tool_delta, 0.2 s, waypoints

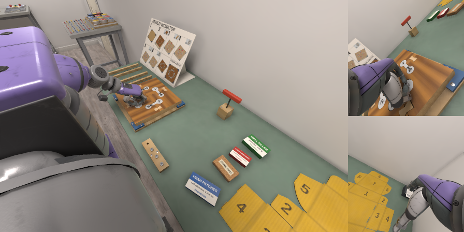R 418 104 -286, 0 100 0, 89 0 45, 96, tips 15 -12 123, 21 106 124, 4 106 125, -13 107 122. L -178 464 478, 4 99 11, -93 8 -35, 2, tips 17 -34 106, 18 -57 108, 6 -44 67, -10 -41 60. Base. Head 53 49. Camera 505, 0 76 66, 100 0 0

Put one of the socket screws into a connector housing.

R500500500t500500500i500500500m500500500r500500500 L500500501500500500498t500498499i501504498m500500500r500500500 B500500500 E499500
